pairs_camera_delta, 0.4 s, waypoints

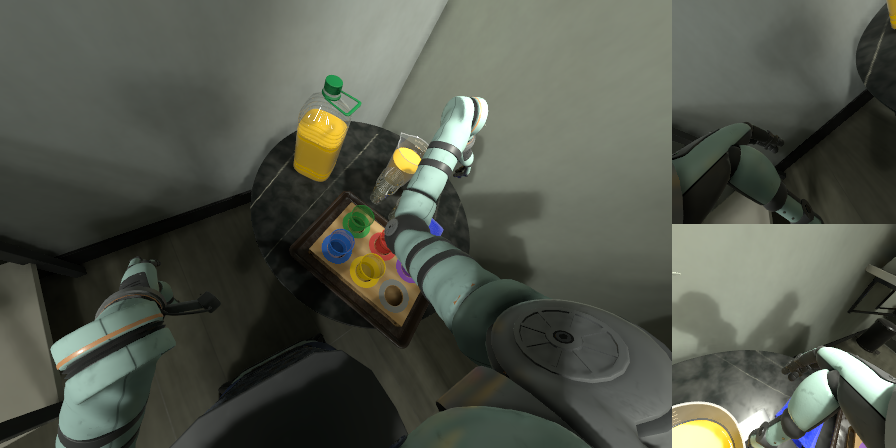R 332 -180 670, -16 5 99, 83 55 11, 72, tips 13 -3 104, 17 81 106, 3 82 105. L -306 112 402, -23 40 88, 61 77 -19, 81, tips 13 10 103, 18 -89 104, 3 -89 105. Base. Head -29 39. Camera 1045, 23 -40 -88

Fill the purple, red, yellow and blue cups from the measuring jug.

R: position x=+4 y=-1 z=-8 rotation rx=+1.2 ry=-5.7 rz=-17.0 grip=+1 thumb thumb_x=-1 thumb_y=-1 thumb_z=+0 middle middle_x=+0 middle_y=+0 middle_z=+0 | L: position x=+0 y=+0 z=+0 | base forward=+0 left=+0 turn_left=+0.0 | head pan=+0.2 tilt=+0.0
